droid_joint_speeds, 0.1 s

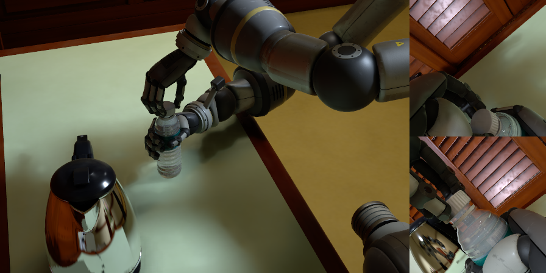R joints 34 28 -25 85 135 -18 -17, 683 -115 92, 28 96 0, 96 -27 11, 4, tips 14 33 99, 17 50 101, 4 48 101, -10 57 102, -22 58 92. L joints 100 -4 -88 72 46 -84 82, 672 -149 157, -1 0 -100, -100 -9 1, 25, tips 12 -21 104, 18 -59 105, 4 -59 105, -11 -53 102, -23 -55 92. Torso joints 203. Camera 864 897 818, -20 -80 -57, -96 26 -3

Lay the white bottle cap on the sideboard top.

[0.00, 0.00, 0.00, 0.00, 0.00, 0.00, 0.00, 0.99, 0.000, 0.000, 0.000, 0.000, 0.000, 0.000, 0.000, 0.000, 0.000, 0.000, 0.000, 0.000, 0.000, 0.000, 0.000, -0.08, -0.69, 0.17, -1.11, -0.09, -0.88, 1.09, 0.86, 0.000, 0.000, 0.000, 0.000, 0.000, 0.000, 0.000, 0.000, 0.000, 0.000, 0.000, 0.000, 0.000, 0.000, 0.000, 0.000]
